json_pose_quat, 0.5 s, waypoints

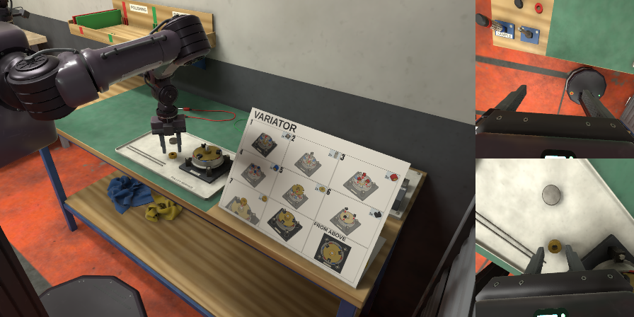R 475 -138 38, 0 0 -100, 65 -76 0, 41. L 360 453 280, 0 0 -100, 0 -100 0, 110. Base. Camera -254 -843 661, 71 43 -56, 52 -86 0
{"right": {"position": [0.475, -0.138, 0.038], "rotation": [0.003, 0.939, 0.345, 0.000], "gripper": 0.041}, "left": {"position": [0.360, 0.453, 0.280], "rotation": [0.001, 1.000, 0.000, -0.001], "gripper": 0.110}, "base": [0.000, 0.000, 0.000]}

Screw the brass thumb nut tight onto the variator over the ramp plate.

{"right": {"position": [0.475, -0.138, 0.019], "rotation": [0.003, 0.942, 0.334, 0.000], "gripper": 0.001}}
